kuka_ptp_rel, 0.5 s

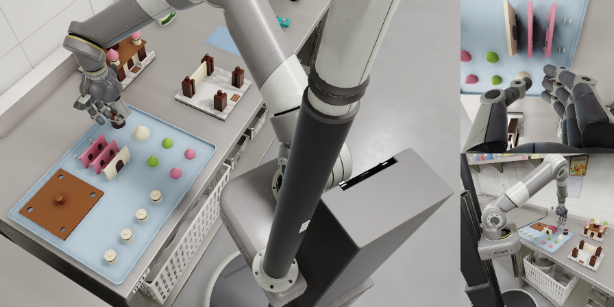R joints 2 51 45 90 -60 66 8, 593 293 127, 1 0 -100, 85 53 1, 19, tips 0 -22 176, 30 20 178, 0 20 178, -30 20 178. Torso joints 890. Base. Camera -227 360 1031, 49 -28 -83, -49 -87 1

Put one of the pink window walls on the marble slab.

PTP_REL {A1 -10.72, A2 4.92, A3 -2.44, A4 -6.45, A5 -0.65, A6 1.32, A7 5.42}
GRIP(18.7)
